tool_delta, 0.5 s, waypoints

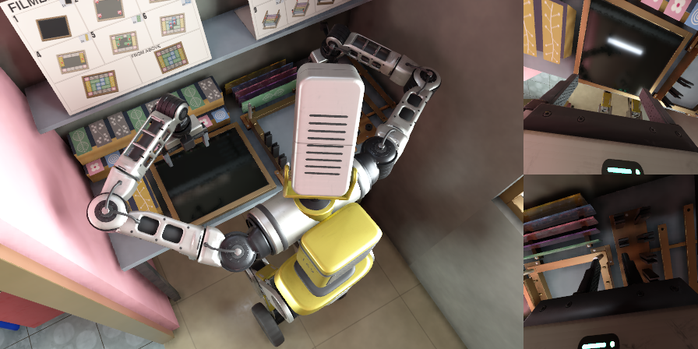R 191 1085 991, -15 95 28, 88 0 47, 38. L -229 996 591, 0 100 0, 83 0 56, 110. Base. Camera 2049, -1 89 46, 100 1 0

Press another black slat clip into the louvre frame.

R503532537500502500500 L500501500 B500500500
